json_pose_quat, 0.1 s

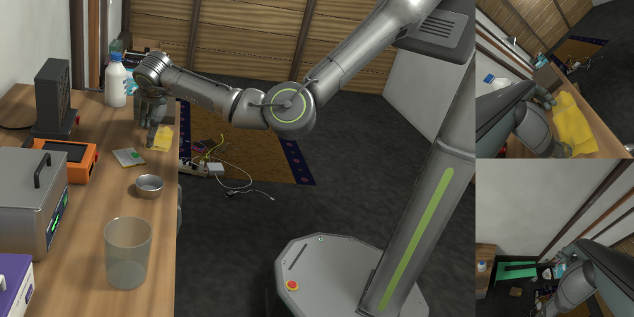R 674 -22 1725, 0 0 -100, 100 0 0, 114, tips 18 -13 147, 25 124 148, 5 125 149, -15 125 145, -33 123 122. L 629 461 818, 9 4 -100, -56 83 -1, 85, tips 19 -3 148, 25 -105 149, 5 -105 149, -15 -100 145, -33 -102 130. Camera -11 1275 1365, 36 -79 -50, -85 -49 17
{"right": {"position": [0.674, -0.022, 1.725], "rotation": [0.000, -0.707, -0.707, 0.002], "gripper": 0.114, "thumb": [0.018, -0.013, 0.147], "index": [0.025, 0.124, 0.148], "middle": [0.005, 0.125, 0.149], "ring": [-0.015, 0.125, 0.145], "little": [-0.033, 0.123, 0.122]}, "left": {"position": [0.629, 0.461, 0.818], "rotation": [0.049, -0.292, 0.955, 0.008], "gripper": 0.085, "thumb": [0.019, -0.003, 0.148], "index": [0.025, -0.105, 0.149], "middle": [0.005, -0.105, 0.149], "ring": [-0.015, -0.100, 0.145], "little": [-0.033, -0.102, 0.130]}}

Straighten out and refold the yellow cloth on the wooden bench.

{"left": {"position": [0.630, 0.461, 0.817], "rotation": [0.054, -0.289, 0.956, 0.005], "gripper": 0.083, "thumb": [0.018, -0.004, 0.149], "index": [0.025, -0.105, 0.150], "middle": [0.005, -0.106, 0.149], "ring": [-0.015, -0.101, 0.145], "little": [-0.033, -0.103, 0.130]}}
